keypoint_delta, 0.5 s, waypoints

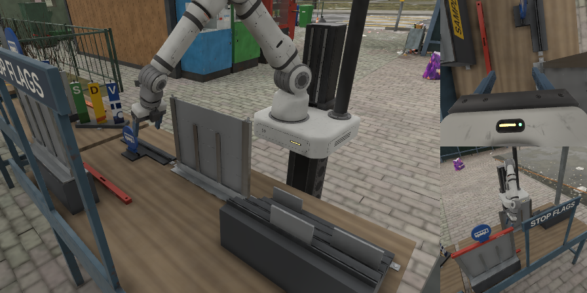R -280 428 935, -29 91 30, 72 0 69, 80. Base. Camera 1415, -1 48 88, 100 3 0

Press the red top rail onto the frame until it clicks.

R358627517498498494492499500 B500500500
